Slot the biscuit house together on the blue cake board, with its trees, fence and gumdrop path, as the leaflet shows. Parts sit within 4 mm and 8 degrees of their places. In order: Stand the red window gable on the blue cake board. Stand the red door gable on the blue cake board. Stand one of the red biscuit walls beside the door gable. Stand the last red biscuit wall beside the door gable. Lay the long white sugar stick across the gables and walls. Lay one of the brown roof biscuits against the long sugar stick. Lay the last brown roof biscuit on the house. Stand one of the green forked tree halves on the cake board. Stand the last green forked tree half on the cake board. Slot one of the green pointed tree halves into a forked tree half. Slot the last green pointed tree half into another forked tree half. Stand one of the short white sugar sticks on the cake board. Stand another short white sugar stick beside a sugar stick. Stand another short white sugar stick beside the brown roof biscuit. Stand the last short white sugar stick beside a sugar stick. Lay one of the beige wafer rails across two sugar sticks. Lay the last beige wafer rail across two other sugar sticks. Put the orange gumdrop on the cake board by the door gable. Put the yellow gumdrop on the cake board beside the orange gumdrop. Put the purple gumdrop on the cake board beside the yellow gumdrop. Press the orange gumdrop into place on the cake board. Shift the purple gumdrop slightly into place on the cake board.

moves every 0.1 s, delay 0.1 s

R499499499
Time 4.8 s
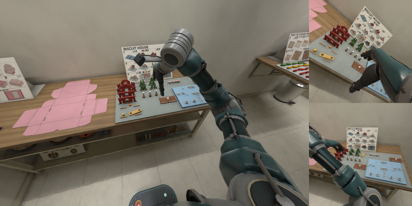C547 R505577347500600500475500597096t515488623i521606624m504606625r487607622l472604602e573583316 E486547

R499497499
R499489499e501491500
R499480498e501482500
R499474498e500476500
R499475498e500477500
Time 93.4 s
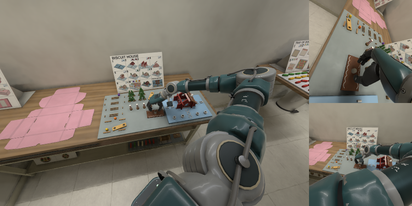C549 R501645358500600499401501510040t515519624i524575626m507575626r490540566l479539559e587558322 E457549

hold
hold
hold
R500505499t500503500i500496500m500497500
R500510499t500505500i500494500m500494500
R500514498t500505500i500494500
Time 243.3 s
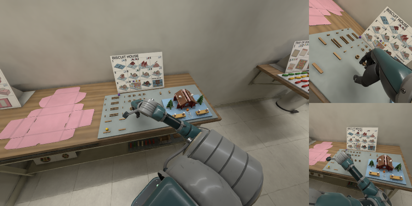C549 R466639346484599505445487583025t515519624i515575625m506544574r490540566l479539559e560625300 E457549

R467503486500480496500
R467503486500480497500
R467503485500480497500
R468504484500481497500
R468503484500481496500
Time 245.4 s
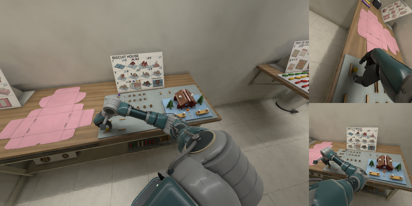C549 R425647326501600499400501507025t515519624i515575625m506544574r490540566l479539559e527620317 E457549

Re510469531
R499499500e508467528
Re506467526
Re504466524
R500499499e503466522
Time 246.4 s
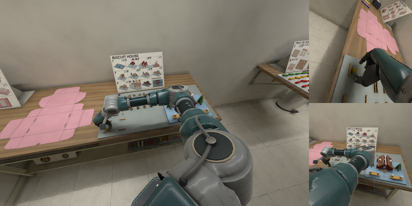C549 R425647326501600499400501507025t515519624i515575625m506544574r490540566l479539559e530590338 E457549

R499499499e492466511
Re489467509
Re490465508
R500499498e488466506
Re486468504
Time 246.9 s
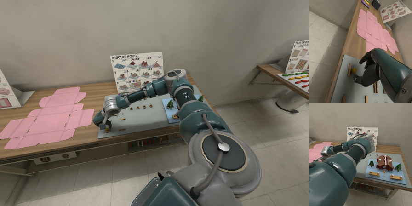C549 R425647326501600498400501507025t515519624i515575625m506544574r490540566l479539559e525570343 E457549

R499498498e484468502
Re486471501
Re489480500
R501500499
hold
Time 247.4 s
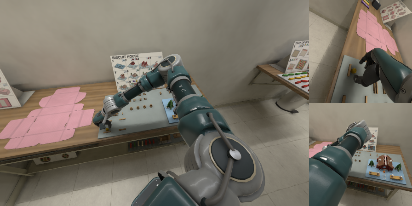C549 R425647326501600498400502507025t515519624i515575625m506544574r490540566l479539559e519559344 E457549

hold
hold
R500505497501500500500t500502500i500498500
R501510495t500505500i500495500
R501513495i500495500
R500512498501501501500t500504500i500495500
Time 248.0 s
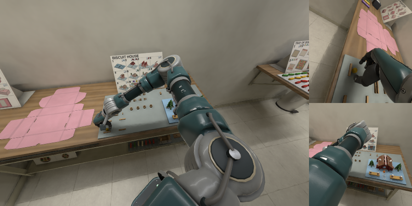C549 R425649325502600499400502507023t515521624i515573625m506544574r490540566l479539559e519560344 E457549

R500510499t500503500i500495500
R501507499t500503500i500495500
Rt500503500i500495500
Rt500503500i500494500
Rt499503500i500494500
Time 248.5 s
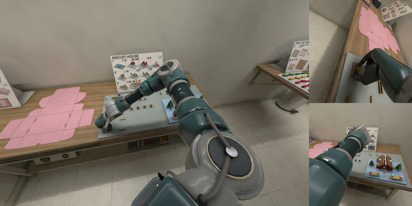C549 R425653325501600499400501508013t516527624i515565626m506544574r490540566l479539559e519564343 E457549

Rt499504500i500494500
Ri501494500
Rt500504500i501494500
Rt501502500i501496499
Rt501506498i501493497m500500497r500500497l500501498
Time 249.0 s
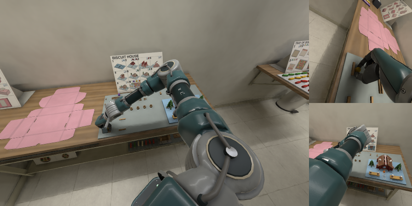C549 R425653325500600499400501508007t515529625i516559627m506544574r490540566l479539559e519564343 E457549

Rl501500497
Rt501509498i501492498m500500497r500500497l501500497
Rm500500497r500500497l501500498
Rm500500497r500500497l500500498
R500500498
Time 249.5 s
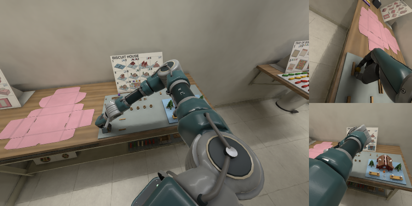C549 R425653325501600499400501508006t515530624i516558626m506544570r490540562l479539556e519564343 E457549

Rm500500497r500501497l500501498
hold
hold
R500493498
R501484498
R505475500500502500500
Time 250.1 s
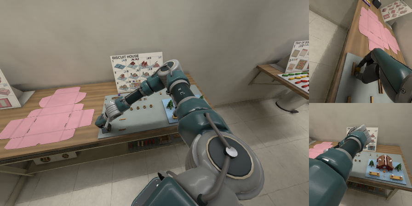C549 R425652325501600499400501508006t515530624i516558626m506544567r490541559l479540554e519564343 E457549

R511473500500506500500e514485502
R521478502500511500500m500501499r500501499l500501499
R529486503500516500500
R535492505500519500500
R537495505500520499500
